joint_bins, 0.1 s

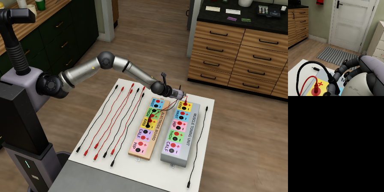R joints 127 41 -57 69 -75 25 143, 408 -715 188, 63 -2 -77, -1 -100 1, 2, tips 17 28 90, 17 47 91, 6 38 52, -9 37 46. Torso joints 778. Base. Camera -641 -885 1185, 67 25 -69, 35 -94 1

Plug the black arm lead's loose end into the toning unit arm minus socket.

114 140 144 113 139 129 120 0 128 130 127 128 127 127 128 128 128 128 128 129 128 128 128 128
